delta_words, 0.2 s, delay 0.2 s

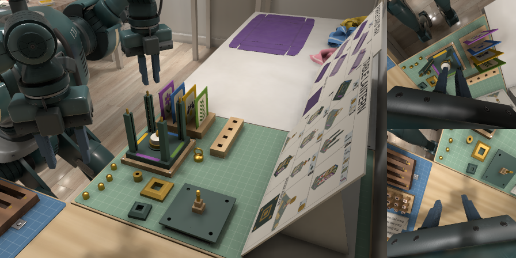R -224 362 443, 0 100 0, 98 0 20, 45. L -117 369 750, 0 100 -1, 91 0 41, 17. Base. Camera 563, -2 57 82, 100 3 0

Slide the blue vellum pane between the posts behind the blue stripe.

R right 0 L right 51 down 26 away 77 cw 42
